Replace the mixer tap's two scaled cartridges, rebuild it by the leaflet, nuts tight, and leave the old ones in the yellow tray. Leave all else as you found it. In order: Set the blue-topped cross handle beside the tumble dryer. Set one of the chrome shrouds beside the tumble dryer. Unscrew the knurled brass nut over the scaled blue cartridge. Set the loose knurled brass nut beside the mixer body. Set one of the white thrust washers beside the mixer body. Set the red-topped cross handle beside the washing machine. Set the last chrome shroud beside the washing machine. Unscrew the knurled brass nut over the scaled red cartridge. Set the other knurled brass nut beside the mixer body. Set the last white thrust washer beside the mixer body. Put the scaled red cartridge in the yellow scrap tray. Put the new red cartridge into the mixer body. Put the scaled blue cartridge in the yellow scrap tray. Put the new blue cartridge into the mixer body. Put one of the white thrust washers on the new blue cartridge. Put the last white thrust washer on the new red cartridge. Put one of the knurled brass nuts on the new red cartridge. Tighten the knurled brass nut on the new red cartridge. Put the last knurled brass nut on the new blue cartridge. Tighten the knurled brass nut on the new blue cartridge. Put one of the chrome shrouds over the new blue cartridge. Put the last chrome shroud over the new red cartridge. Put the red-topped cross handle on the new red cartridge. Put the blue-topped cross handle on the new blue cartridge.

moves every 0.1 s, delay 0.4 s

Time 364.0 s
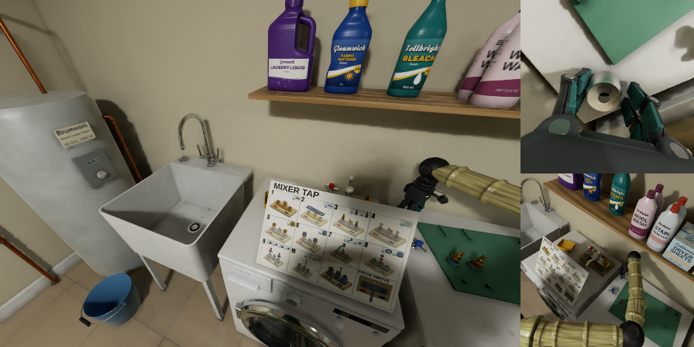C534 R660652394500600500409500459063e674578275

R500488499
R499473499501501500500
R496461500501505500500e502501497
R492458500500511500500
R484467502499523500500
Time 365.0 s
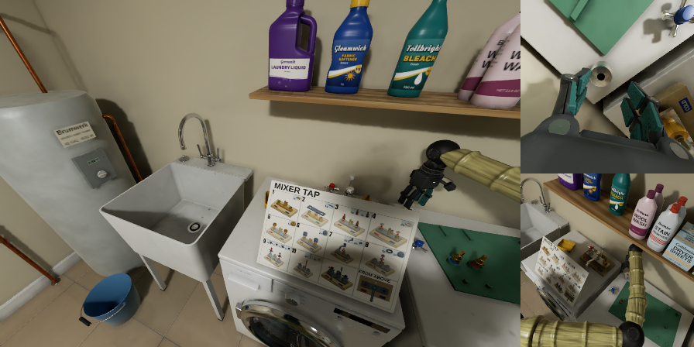C534 R657633394500600501401500484063e674577274

R470494503500544500500
R470495503500544500500
R472496502500544500500e497501509
R473496502500544501496
R473496503500544501500
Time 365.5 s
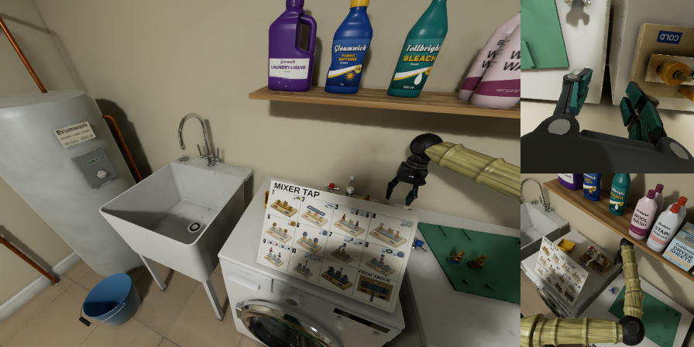C534 R641629396500600501420500561059e673573279

R473495504500544501500
R475496503500543500500
R476496503501542500500
R479496502501536501500
R482496501500527501500e497499507
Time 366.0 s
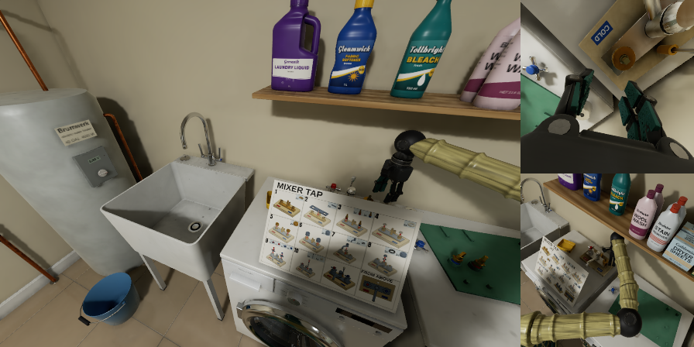C534 R628625398501600500491500600055e674571285

R489497500500514500500
hold
hold
hold
R499499500
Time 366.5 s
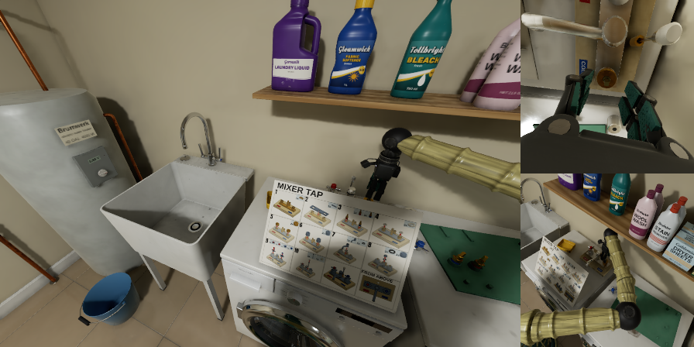C534 R618623399500600500552500585055e672568291

R498499500500500500500
R497497500
R498497500
hold
hold
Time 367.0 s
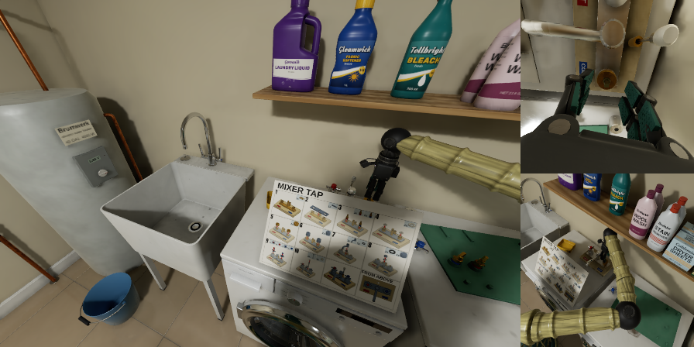C534 R618623399500600500553500585055e672568291

R499510499
R500521499
R500527499
R500525499
R499517499
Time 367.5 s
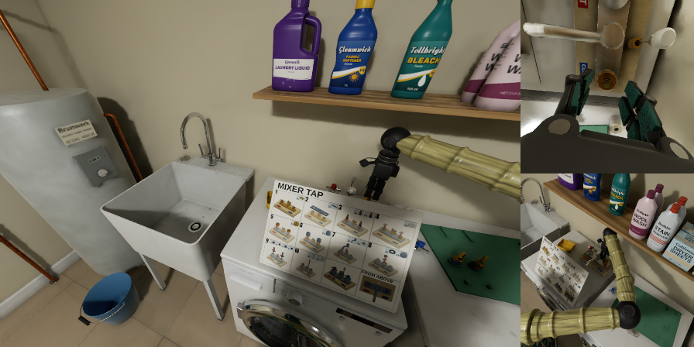C534 R617623399500600501553499585055e672568291

R499508500500500500500
R499502500
hold
R500499499500500500475
hold
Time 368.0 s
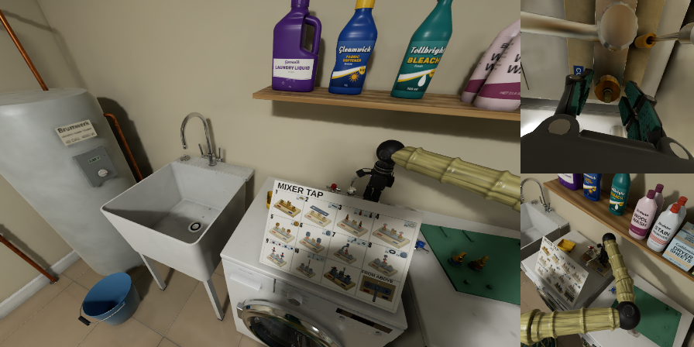C534 R617635399500600500553500585055e672570291

R499499500
hold
hold
hold
R499499500500478500500
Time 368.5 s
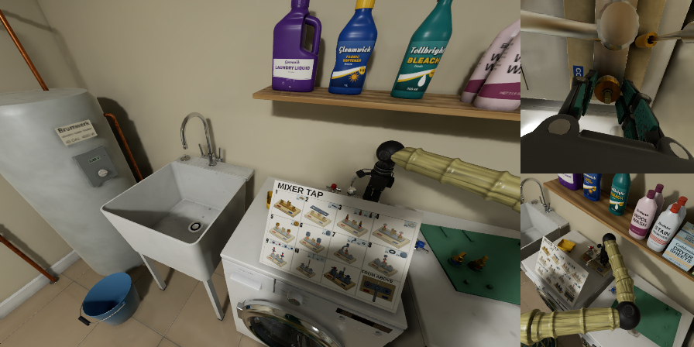C534 R617635399500600500553500585039e672570291

R499499500500457500500e500502500
R499499500500448500500
R499499500500448500500
R499499500500448500500e500503501
R499499500500448500500
R499499499500448500500
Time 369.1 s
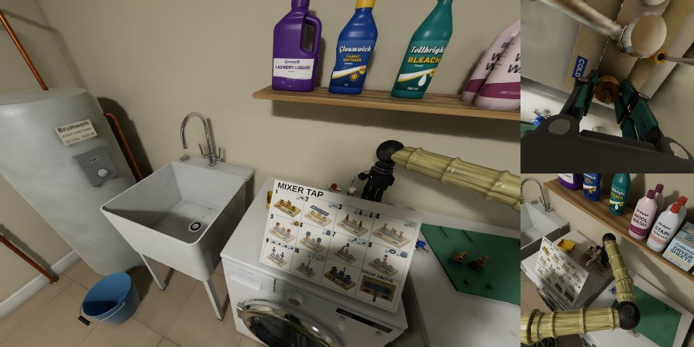C534 R617635399500600500515500599038e672570291

R499499499500447500500
R499499499499448500500
R499499499499448500500e500503501
R499499499499448500500
R499499499500447500500
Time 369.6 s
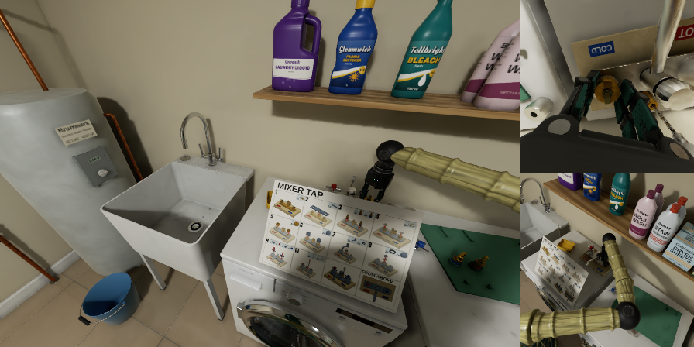C534 R617635399500600501426500568038e672571291

R500499499500448500500
R500499499500448500500
R500499499499448500500e500502500
R500499499499448500500
R500499499500448500500
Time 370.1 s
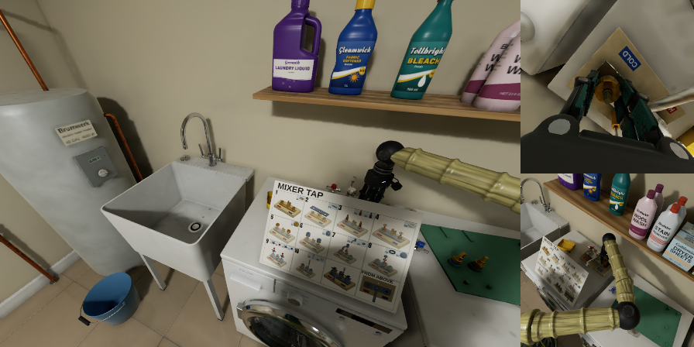C534 R617636399500600501403500476038e672572291

R500499499500448500500
R500499499500447500500e500501500
R500499499500447500500
R500499499500448500500
R500499500500449499500e500502501
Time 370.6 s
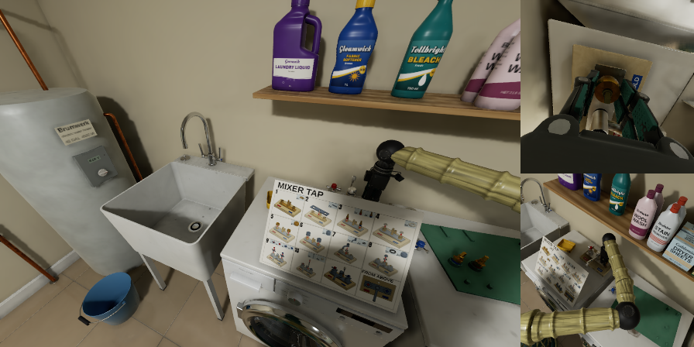C534 R617635399500600501465500406038e672571291

R500499500500448499500
R500499500500448500500
R500499500500448500500
R500499500500448500500
R500499500500447500500e500504501
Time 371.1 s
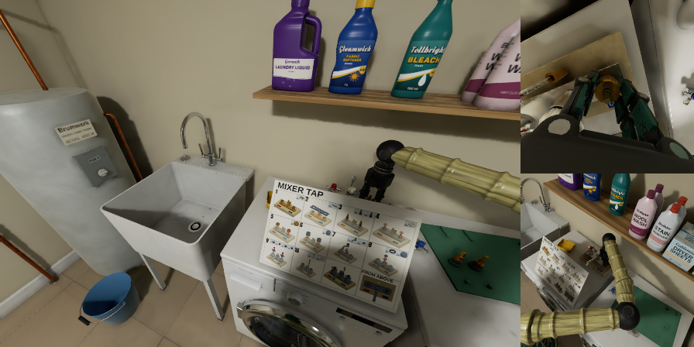C534 R617635399500600500558500419038e672572291

R500499500500451500511
R500499500500470500500
R499499500500489500500
hold
R499499500500504500500
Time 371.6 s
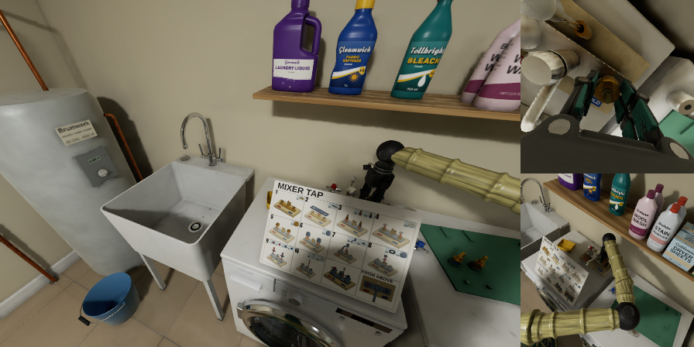C534 R617635399500600500600500503039e672573291

R500499500500522500500
R499500500500540500500
R499500499500549500500
R499500499500551499500
R499499500500551499500e500502500
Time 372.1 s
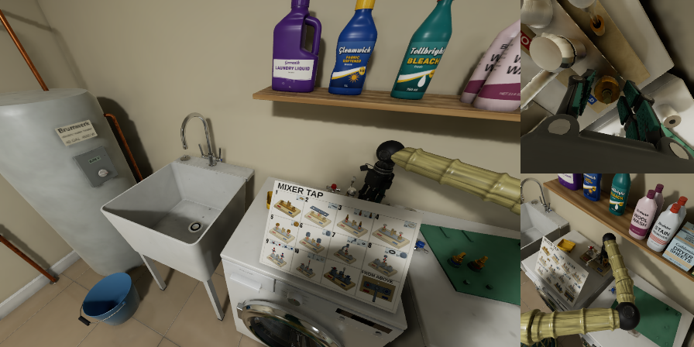C534 R617635399500600500599500515050e672573291

R499499500500551500500
R500500500500551500500
R500498500500551500500
R499499499500550500500
R499499500500550500500e500503501
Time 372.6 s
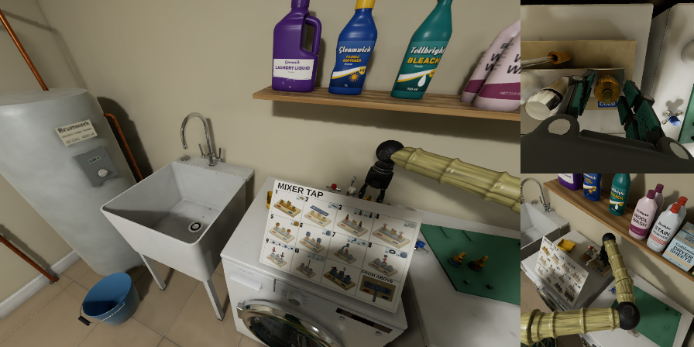C534 R617635399500600500572500430050e672571292

R499500500500550499500
R500501500500551499500
R499499499500551500500
R499498499501551500500
R499499499500551500500e500501500
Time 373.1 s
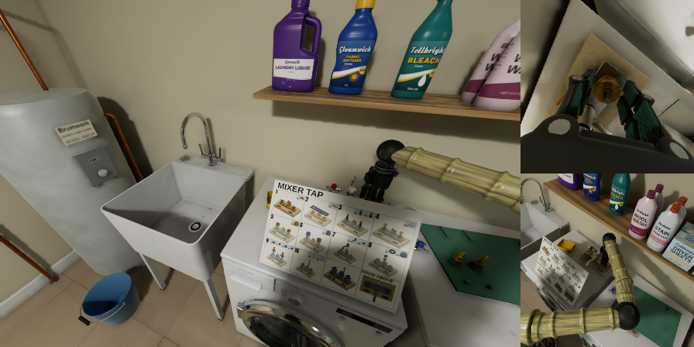C534 R617635399500600500486500401050e672572291

R499500500500551500500
R499500500500551500500
R499499500500551500500
R499498500500550500500e500501500
R499499500500550500500
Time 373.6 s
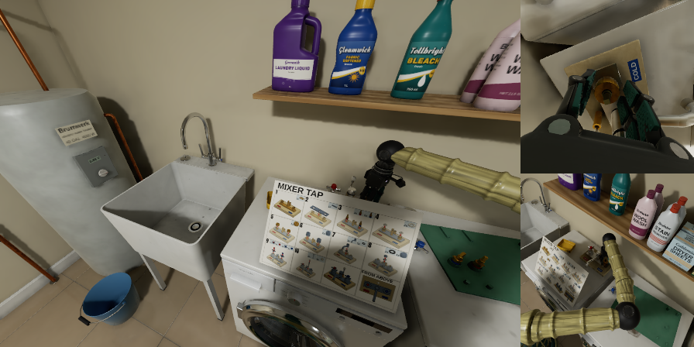C534 R617635399500600500411500455050e672571291

R500500500500551500500
R500499500500551499500
R499500499500551499500e500503501
R499499499500551500500
R500500499500550500500
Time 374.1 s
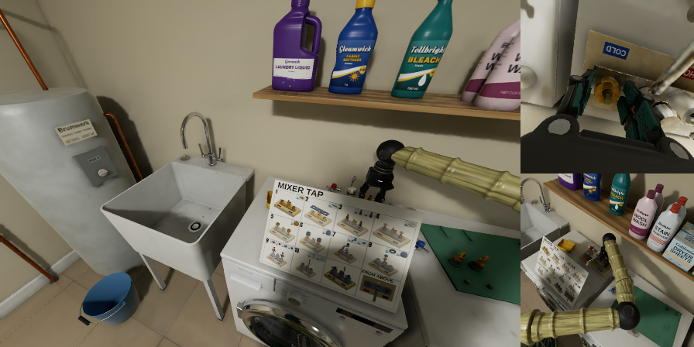C534 R617635399500600500411499546050e672571291

R499499500500550500500
R498499500500550500500
R499499500500551500500e500500500
R500500499500551500500
R500500500500537500500
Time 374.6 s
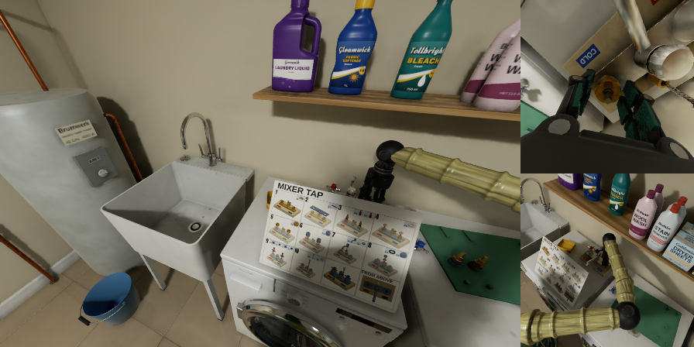C534 R617635399500600500487500599050e672571291

R499499500500517499500
hold
R499499499501500500480
hold
R500499500
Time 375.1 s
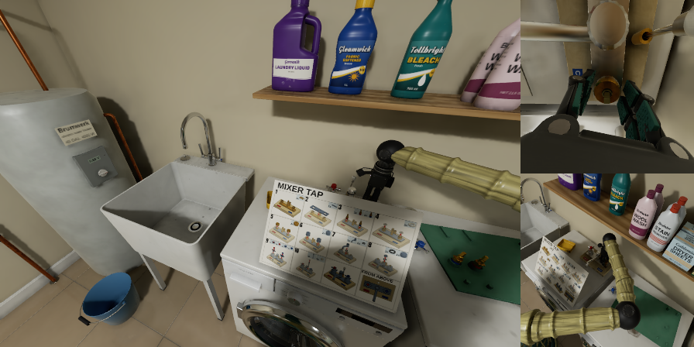C534 R617635399500600500562500578050e672570291

hold
hold
hold
R499499500499478500500
R499499500499457500500e500504501
R499499500499450500500
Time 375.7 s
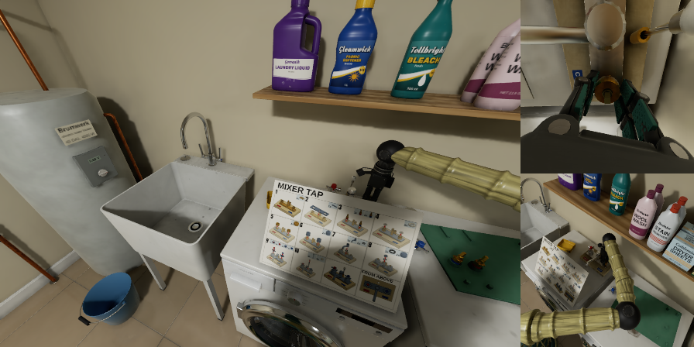C534 R617635399500600501563500577039e672570291

R500499500499449500500
R499499500499449500500
R499499500499449500500
R499499500499449500500e500503501
R499499500499449500500
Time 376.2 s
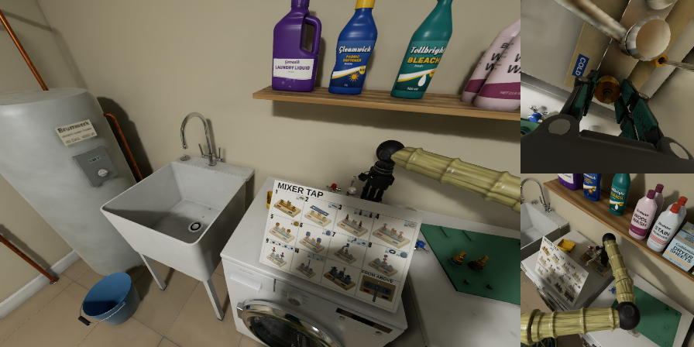C534 R617635399500600500509500600039e672571291

R499499499499449500500
R499499499500449500500
R500499499500449500500
R500499499500450500500e500502500
R500499499500450500500
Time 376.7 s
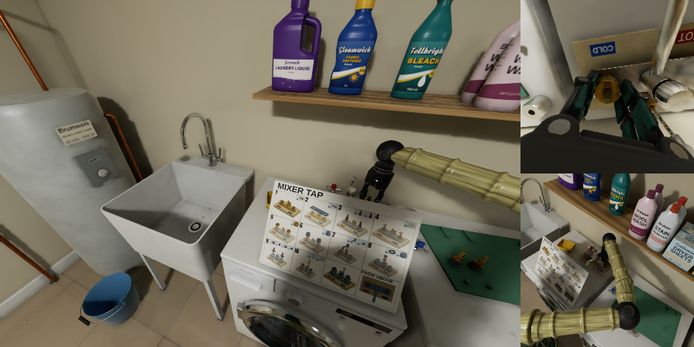C534 R617635399500600500424500565039e672572291

R500499499500449500500
R500499499500449500500
R500499499500449500500e500501500
R500499499500450500500
R500499499499449500500
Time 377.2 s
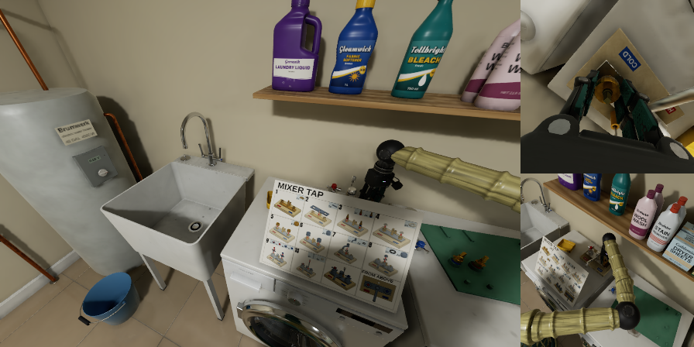C534 R617635399500600500403500476039e672571291

R500499499499449500500e500503501
R500499500499449500500
R501499500499449500500
R501499500499449500500
R501499500500450500500
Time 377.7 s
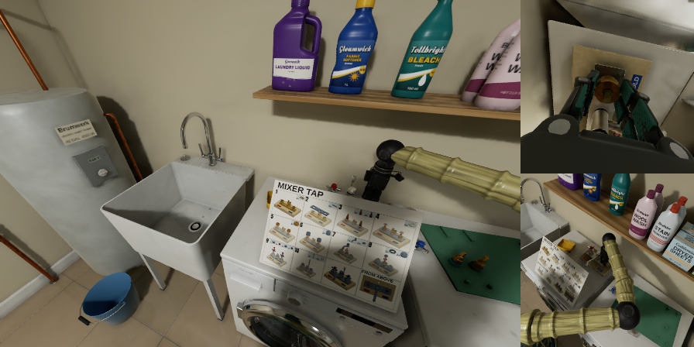C534 R617635399500600500464500407039e672571291

R501499500500450500500e500501500
R500499500500449500500
R500499500500449500500
R500499500500449500500e500501500
R500499500500449500500
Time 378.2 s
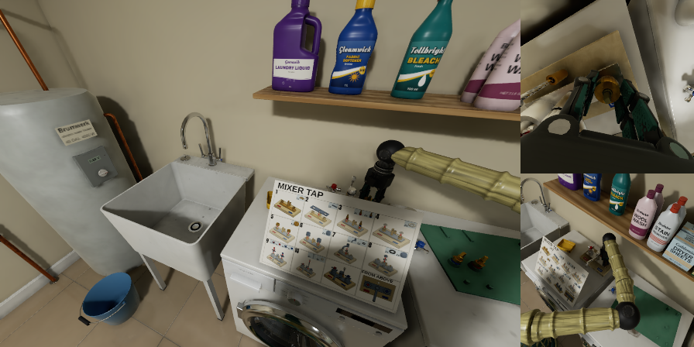C534 R617635399499600500555500416039e672571291

R500499500500449500511
R500499500500463500500
R500499500500483500500
hold
hold
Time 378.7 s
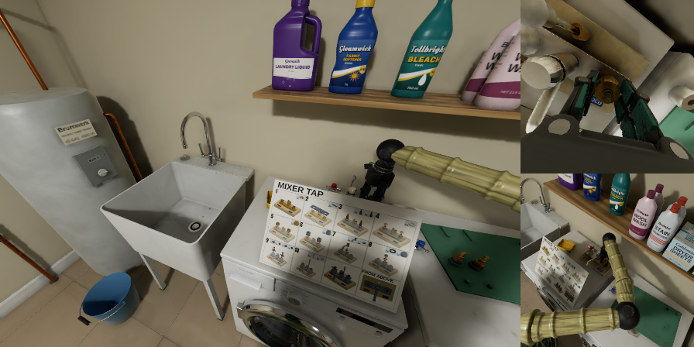C534 R617634399500600500600500496039e672571292

R499499500500514500500e501504499
R499499500500534500500
R499500499500547500500
R499500499500550499500
R499499500500550499500
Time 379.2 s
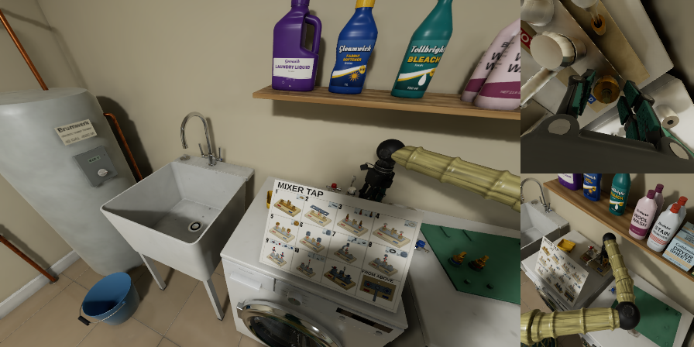C534 R617634399500600500598500519050e672571292

R499499500500551500500e500501500
R499500500500551500500
R500500499500550499500
R499499500500551499500
R499498500501551500500e501503499
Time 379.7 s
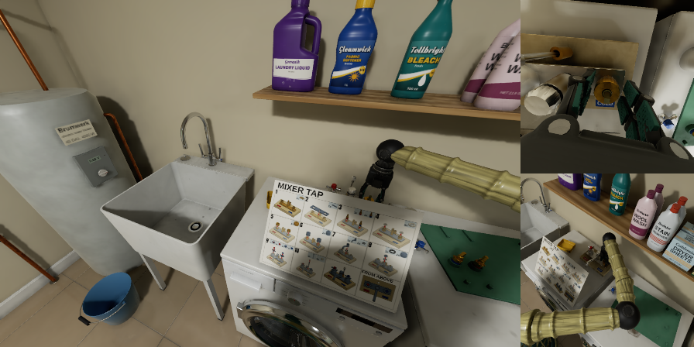C534 R617634399500600500577500436050e672571292

R499499499501551500500
R500501499500551500500
R499500500500551500500
R499498500500551500500
R499499499500550500500e500502500
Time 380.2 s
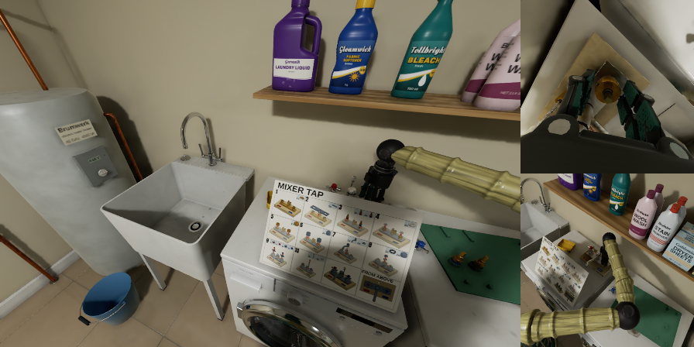C534 R618635399500600500493500400050e672572291

R499499500500550500500
R500500500500551499500
R499499500500551499500
R499499500500550500500
R499499500500550500500e500503501
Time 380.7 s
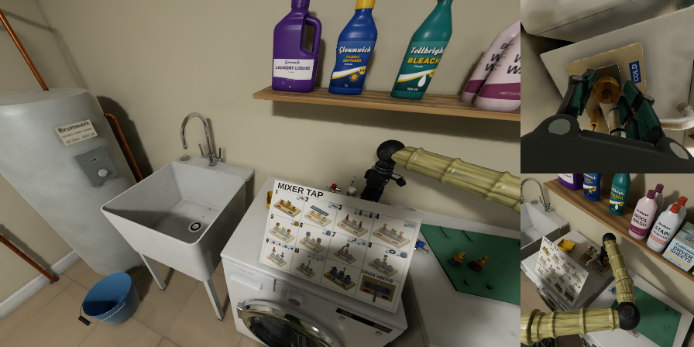C534 R617634399500600500415500448050e672571291

R500500499500551500500
R500500499500551500500
R499499500500551500500
R498499500500551500500
R499499500500551500500e500501500
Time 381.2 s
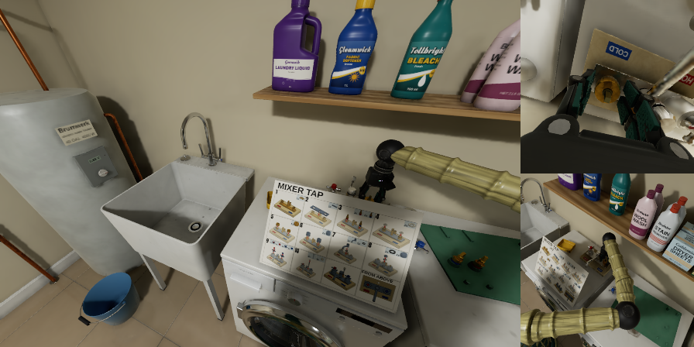C534 R617635399500600500408500539050e672571292

R500499499500551500500
R500500499500551499500
R499499500500550499500
R498500500500550500500e500501500
R499499500501545500500
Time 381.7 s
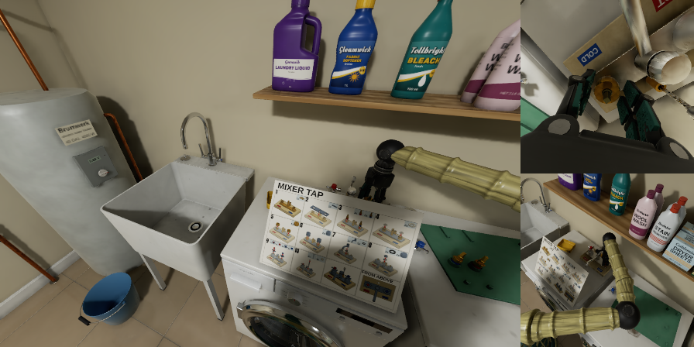C534 R617635399500600500479500598050e672571292

R500499500500526500500
R500499500500508500500
hold
R499499499500500500480
hold
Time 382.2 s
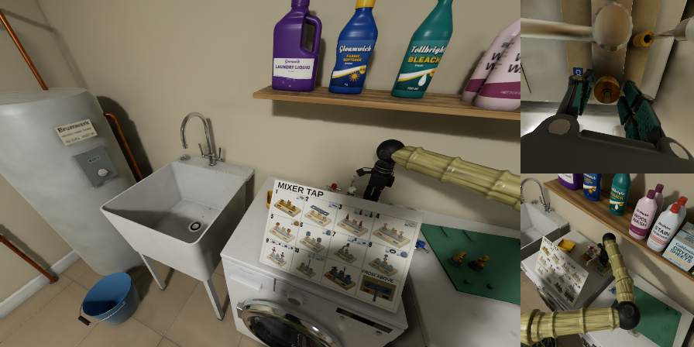C534 R617634399500600500561500579050e672570291

hold
hold
hold
hold
R499499500500478500500
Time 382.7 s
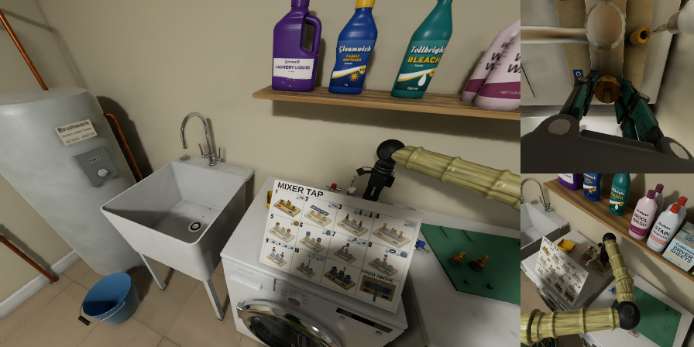C534 R617634399500600500563501577039e672570291

R499499500500457500500
R499499500500450500500e500504501
R499499500500450500500
R499499500500449500500
R499499500500449500500
R499499499500449500500
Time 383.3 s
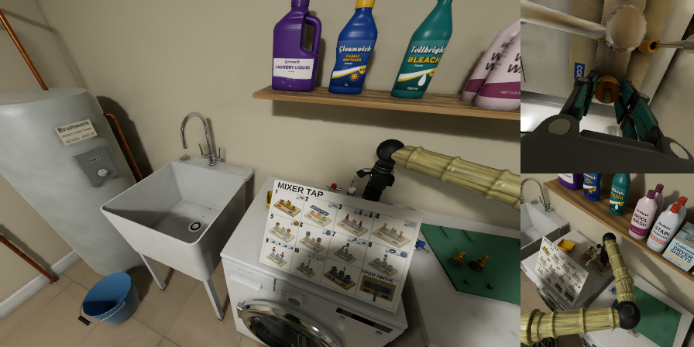C534 R617634399500600500536500593039e672570292

R500499499500449500500e501501498
R500499499500450501500
R500499499500450500500
R499499499500449500500e500501500
R500499499500449500500
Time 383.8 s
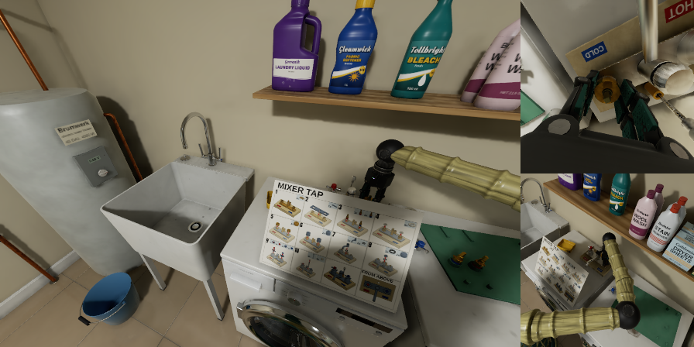C534 R617634399500600500445500584039e672570292

R500499499500449500500
R500499499500449500500e500503501
R500499499499449500500
R500499499499450500500
R500499499500450500500
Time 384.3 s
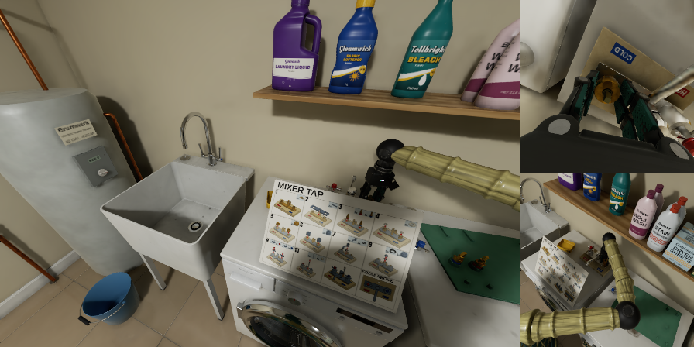C534 R617634399500600500400500504039e672570291

R500499499500449500500
R500499499499449500500e500502500
R500499500499449500500
R500499500499449500500
R500499500499449500500
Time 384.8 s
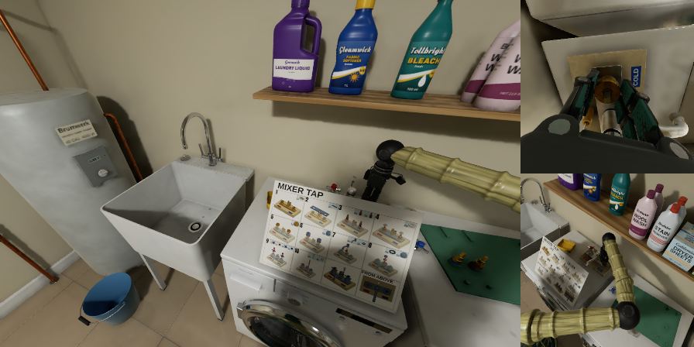C534 R617635399500600501439501421039e672571291

R500499500499449500500e500503501
R500499500499450500500
R500499500499450500500
R500499500499449500500
R500499500499449500500
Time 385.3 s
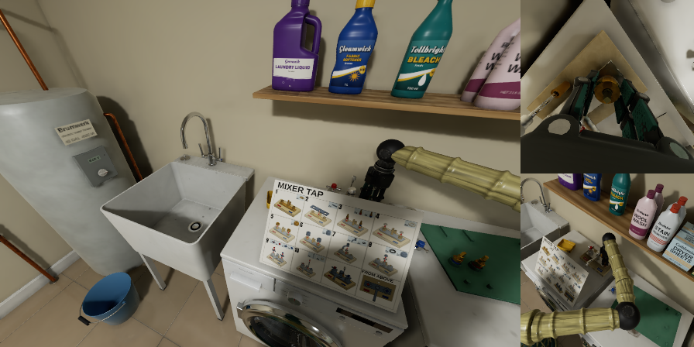C534 R617634399500600501529501404039e672571291

R500499500500449499500e500501500
R500499500500449499511
R500499500500462500500
R500499500500483500500
hold
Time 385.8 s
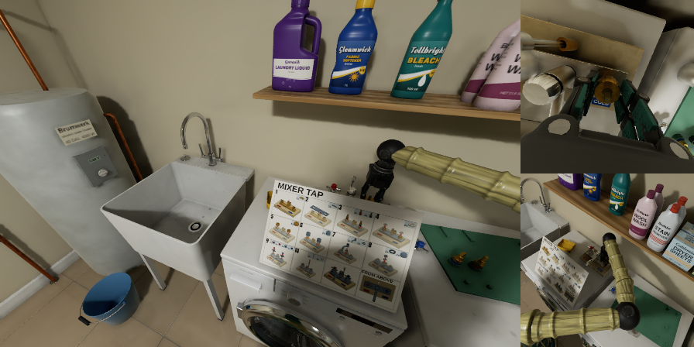C534 R617634399499600500595501468039e672571291

hold
R498500500500514499500
R499500500500534499500e500503501
R499499499500547500500
R500500499500551500500
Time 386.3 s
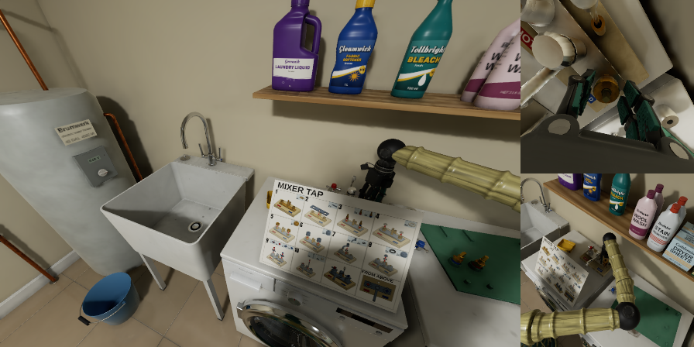C534 R618634399499600500598500521050e672571291

R499499500500551500500
R499499500500551500500
R499499500500550500500e500501500
R499500499500550499500
R499500499500551499500
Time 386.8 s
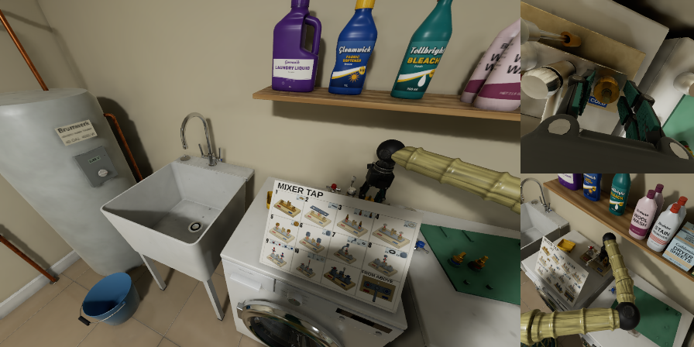C534 R617635399500600500592500460050e672572291

R499499500500551500500
R499499500500550500500e500501500
R500499500500550499500
R500499500500551499500
R499499500501551500500
